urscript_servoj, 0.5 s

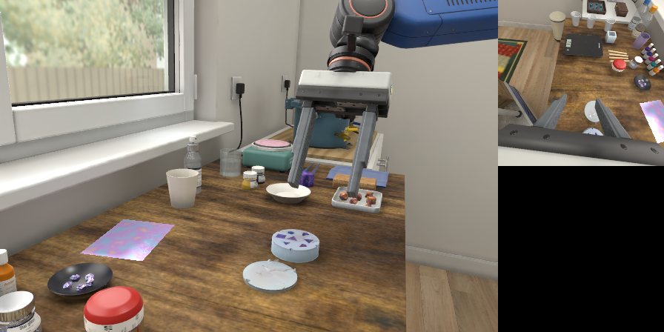R joints -70 4 94 33 67 111, 369 591 164, -38 42 -82, 76 65 -1, 70. Camera -45 887 314, 88 -39 -26, -40 -92 4
servoj([-1.2213, 0.0715, 1.6412, 0.5676, 1.1727, 1.9323])
rq_move(115)

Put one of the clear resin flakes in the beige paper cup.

servoj([-1.1970, 0.1972, 1.5869, 0.3899, 1.2629, 1.7441])
